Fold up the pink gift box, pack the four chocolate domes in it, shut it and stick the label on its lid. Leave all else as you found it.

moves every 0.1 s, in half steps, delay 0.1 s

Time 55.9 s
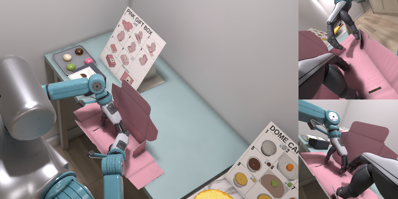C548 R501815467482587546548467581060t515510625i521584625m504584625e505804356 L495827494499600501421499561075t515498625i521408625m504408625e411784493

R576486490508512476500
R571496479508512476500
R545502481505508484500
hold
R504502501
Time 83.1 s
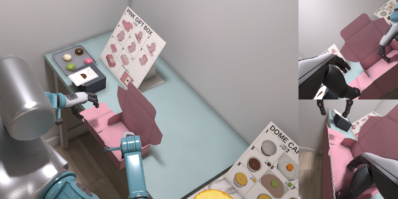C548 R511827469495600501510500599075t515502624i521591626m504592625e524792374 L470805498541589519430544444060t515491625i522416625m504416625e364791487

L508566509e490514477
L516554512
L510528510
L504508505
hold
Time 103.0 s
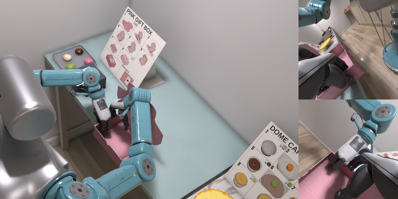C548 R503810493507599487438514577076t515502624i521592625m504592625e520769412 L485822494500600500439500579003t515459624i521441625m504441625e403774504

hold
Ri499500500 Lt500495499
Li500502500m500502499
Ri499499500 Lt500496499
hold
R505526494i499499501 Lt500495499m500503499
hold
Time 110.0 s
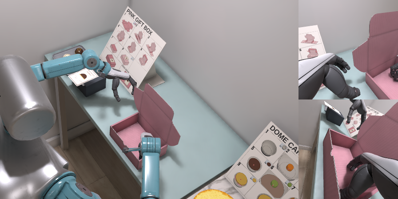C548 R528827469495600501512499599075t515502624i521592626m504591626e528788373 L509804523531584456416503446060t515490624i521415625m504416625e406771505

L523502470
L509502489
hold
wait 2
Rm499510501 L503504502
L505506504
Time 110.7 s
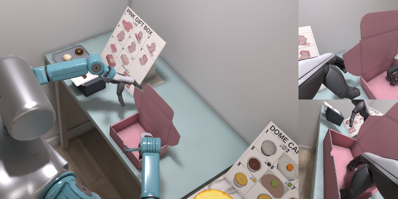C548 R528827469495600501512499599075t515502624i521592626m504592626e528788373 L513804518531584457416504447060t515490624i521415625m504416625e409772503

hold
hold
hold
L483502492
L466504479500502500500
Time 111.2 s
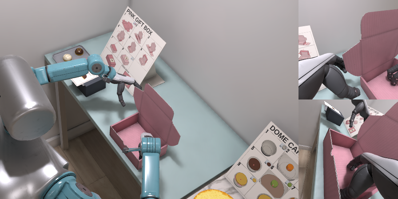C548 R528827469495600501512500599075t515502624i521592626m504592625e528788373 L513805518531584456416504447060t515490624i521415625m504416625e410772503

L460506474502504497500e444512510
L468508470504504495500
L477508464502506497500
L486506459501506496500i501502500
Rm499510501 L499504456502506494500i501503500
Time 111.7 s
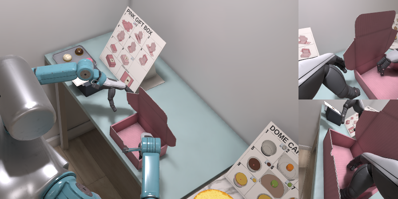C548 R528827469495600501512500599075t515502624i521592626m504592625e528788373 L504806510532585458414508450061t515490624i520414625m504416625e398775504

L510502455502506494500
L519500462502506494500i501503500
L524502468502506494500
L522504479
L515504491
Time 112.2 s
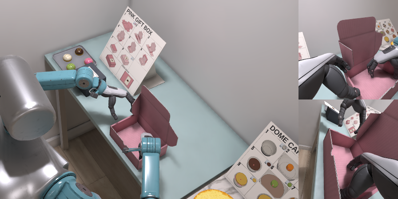C548 R528827469495600501512500599075t515502624i521592626m504592625e528788373 L507806500535584458412514454059t515491624i521417625m504416625e397778502

L501502506
L487502523499498504500
L478502551497496508500
L479502573495494509500i500499501
L487504556496494505500i500498500
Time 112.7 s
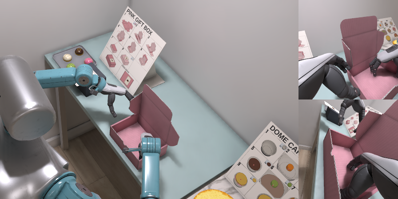C548 R528827469495600501512500599075t515502624i521592626m504592625e528788373 L505806505533584458413510452059t515491624i522417625m504416625e397777503

hold
hold
hold
Rm499509502
R499504494t500505500i500496500m500497501 L485500493t500506500i500495500m500495500
R496468492m500495501 L453498479t500508500i500493500m500492500
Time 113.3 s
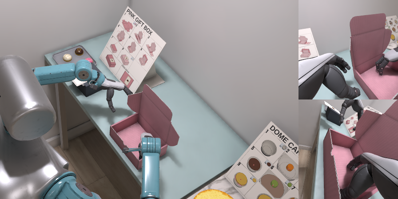C548 R528827469495600501512500599075t515502624i521592626m504592625e528788373 L504806510533584457414509450060t515491624i522416625m504416625e396776504

R492434494t500505500i500496500m500495500 L438494470505506504500
R489410494t500504500i500496500m500495500 L451492462511516506500
R499420484508496506500t500502500i500499500m500499499 L479494461520530510500
R517436475526494512500t500510500i500494500m500496499 L505498461532546514500
R531452466542490517500t500501500i500499500m500499500 L520496457538554517500
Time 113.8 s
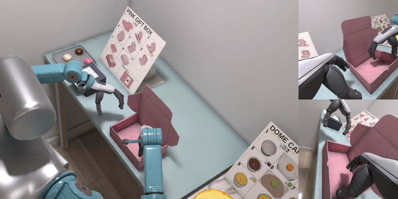C548 R527812466492600500511501599063t515508624i521586626m504587626e532784373 L493805503525589461409509461075t515498624i522409625m504408625e387775506

R539466459551488522500t500510500i500493500m500495500 L523496457539556518500
R543474457556488523500t500497500i500501500m500499500 L527500458538552517500
R547478458557490524500 L535504461533546516500
R549480459557490524500 L545508464524534511500
R549482459557490524500e452540473 L555514472514518505500
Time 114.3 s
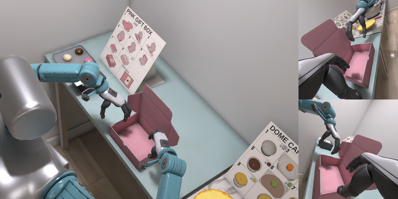C548 R536801458473587541505459591056t515512625i521583626m504584625e532784349 L498805493499599488400500509075t515498624i522409625m504408625e404768507

R552478462557490524500 L560524478506506502500
R558470464558488522500t500499500 L563532483502502501500
R563454478549490518500 L551546489
R565440497530494513500 L530562500
R564426519512498507500 L513572510
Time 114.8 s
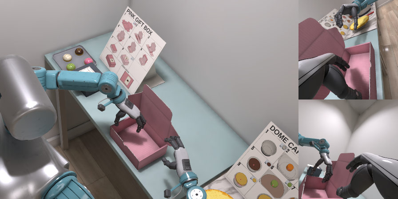C548 R550792450454551573510422561060t515510624i521584626m504584625e523793351 L513812487495600495402496518075t515498624i522409625m504408625e421768500

R560418534 L507572511e505520484
R539430551500500500500 L502562507e503516487
R501456571 L499546504
R468482581 L496528502
R456500577 L492524501
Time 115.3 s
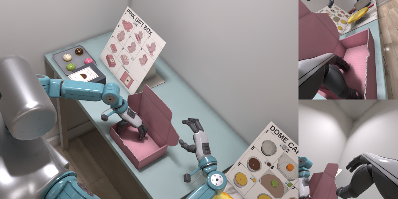C548 R561774460451545575511419557060t515509624i521584626m504584625e532785365 L515827489496600495402497517074t515498624i522409625m504410624e423773496

R457510568
R459514559 Lm500498502
R469512544e490506520
R486508522 Lm500497503
hold
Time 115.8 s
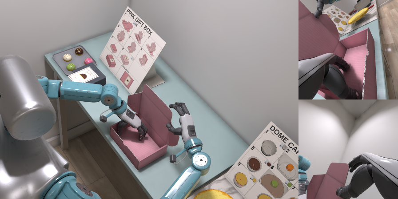C548 R550775477452546575511419557060t515509624i521584626m504584625e529787375 L515827489499600495402500517074t515498624i522409625m504409623e422774496

hold
Lm500496503
hold
Lm500495503
R503502502
R505502504 Lm500494503
hold
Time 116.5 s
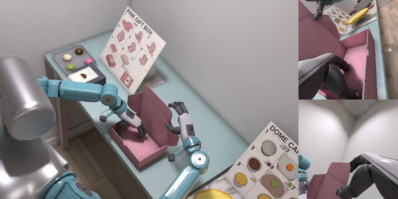C548 R549776477452546575511419557060t515509624i521584626m504584625e529787375 L515827489499600495402500517074t515499624i522409625m504410625e421774496

hold
Lm499493502
hold
R502502501502498497500 Lm499492501
R501504498517492485500
R500506497532486469500
R491508493541484453500 Lm499492501
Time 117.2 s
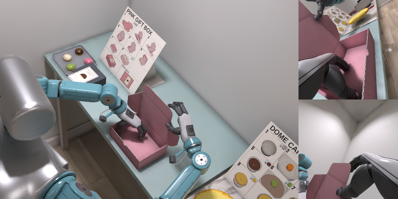C548 R549776477452543576503414550060t515509624i521584626m504584625e528787377 L515827489499600495402500517075t515499624i522409625m504409625e421774496

R484510488546482444500
R481516485546480440500
R483524487545480439500 Lm499492502
R486532489538482444500t496499499
R489540491531484450500t495497499
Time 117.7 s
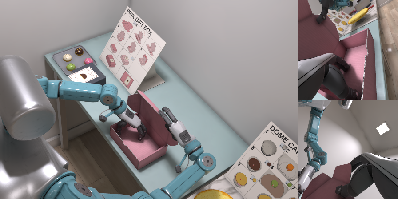C548 R545779474459533585452413511058t519512625i520585626m504584625e528784385 L515827489499600495402500517075t515499624i522409625m504409625e421774496

R492548494521490463500t494496499 Lm500492502
R497552498513496477500t494495500i501498499 Lm500491502
R500546500505500491500t495494500
R503532502500502500500
Rt498495500
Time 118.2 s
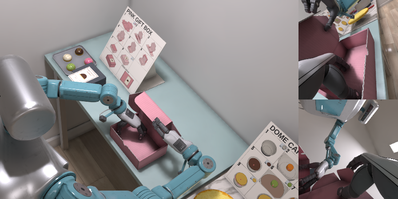C548 R543789472462530587433426496059t513510624i521585625m504584625e528782389 L515827489499600495402500517075t515499624i522409625m504409625e421774496

R504504501t499496500
R505476504496498502500t502501500
R506450505489498511500t503502501i500500501e510496487
R513438510471512544500 Lm499490501
R518444506456526570500t502502500m500499500
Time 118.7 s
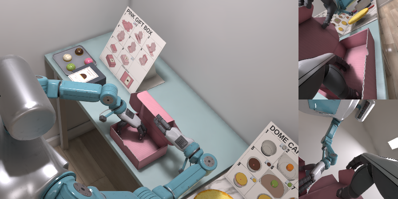C548 R544783473460533586439421502062t514508624i522584625m504585625e529782388 L515827489499600495402500517075t515499624i522409625m504409625e421774496

R530452470467522556500
R541462433486512527500
R541480431489512514500
R533496447479518517500
R528510464464528527500e498510415 Lm499490502
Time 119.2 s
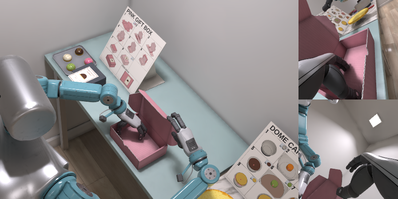C548 R552773462462539584472409530059t515510624i521584626m504584625e528788372 L515827489499600495402500517075t515499624i522409625m504408625e421774496

R526518472455536536500e501500404
R523522480453538537500
R522520484456538534500
R521520486459536534500
R521520486459536534500
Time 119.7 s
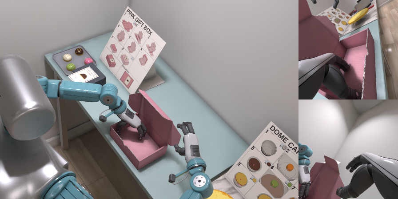C548 R558778455473561575513426565059t515510624i521584626m504584625e529787350 L515827489499600495402500517075t515499624i522409625m504408625e421774496

R521520486459534534500
R523520487456534534500 Lm499489502
R524524486453538537500
R528528486451542538500
R527536491455540536500
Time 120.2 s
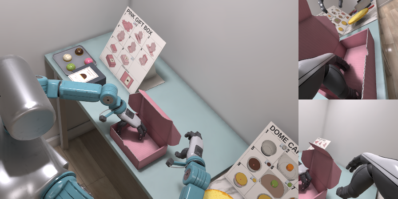C548 R562784450472579555554466576059t515510624i521584626m504584625e539769338 L515827489499600495402500517075t515499624i522409625m504408625e421774496

R521542499461534531500 Lm499489501
R511554511474522520500
R504566524486512512500
R492570537
R482566547
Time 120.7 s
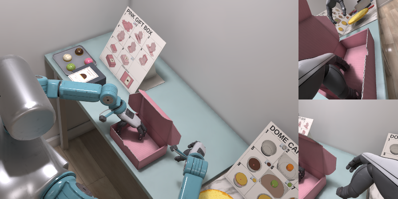C548 R565798451466585541574497567059t515510624i521584626m504584625e541770346 L515827489499600495402500517075t515499624i522409625m504408625e421774496

R471544551
R464520550
R473504535
R488502516
hold
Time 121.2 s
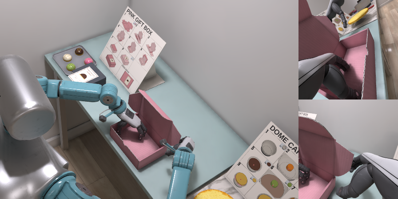C548 R558805462466585541574497567059t515510624i521584626m504584625e538777355 L515827489499600495402500517075t515499624i522409625m504408625e421774496

hold
hold
R486502482
R467504464
R459506461502498497500 Lm498488501
R460506474504494495500
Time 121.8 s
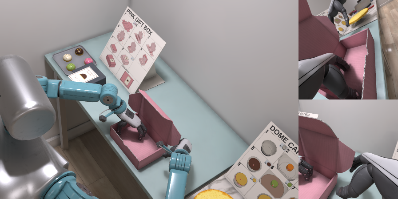C548 R554805458467585541574497567059t515510624i521584626m504584625e537777351 L515827489499600495402500517075t515499624i522409625m504408625e421774496

R460508487504494495500
R458506498504494498500
R457504510505494496500
R460502522505494496500
R467502530504494495500 Lm499488500
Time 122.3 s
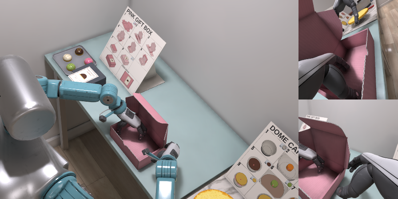C548 R543806455468584543571490570060t515510624i521586626m504584625e534779345 L515827489499600495402500517075t515499624i522409625m504408625e421774496

R476502532502494497500i500497499
R486502525502496497500
R495502516
R506502499499500502500 Lm499489502
R518502483498502503500
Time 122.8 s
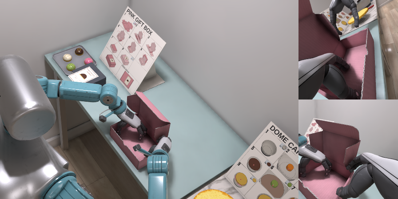C548 R537806461470584545568486572059t515510624i521582625m504584625e532783350 L515827489499600495402500517076t515499624i522409625m504408624e421774496

R544502466496504505500i501502501
R563504460494506508500
R549504472495506506500
R522502492
Lm500489502
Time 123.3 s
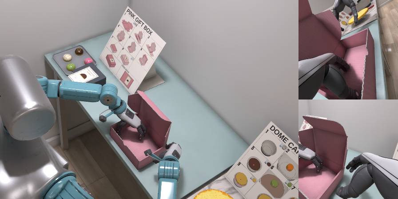C548 R546806453467584543571492570059t515510624i522584625m504584625e535778344 L515827489499600495402500517075t515499624i522409625m504408625e421774496

hold
hold
R498498476497498498500t500504500i499495500m500495500 L496484502t500495500i500506500m500503501
R491492453495496494500 L494446501498498509500t500489500i500511500m500510500
R481486450486488482500i500499500m500499500 L487416500496492502500t500496500i499503500m500504499
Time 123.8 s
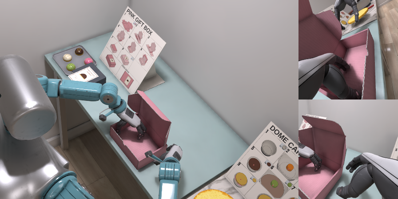C548 R546806450468585541571492570055t515512624i521582626m504582625e535777342 L514825490497600495402498517071t515496624i522412625m504408626e421773497

R469484461478480473500t500512499i500494499m500497499 L469416501492482497500t501485500i499509500m500507499
R467484474473476466500t500503500i500498500m500499500 L440436506489464491500t500499500i500503500m500503500
R469488478472476468500t500509499i500493499m500495500 L417456512484448488500t500498500m500505500
R481492485483486479500t500495500i500502500m500500501 L410466522483446487500t500497500i500503500m500501500
R492498494493494492500 L415468538484454488500t500486498i500509499m500503499
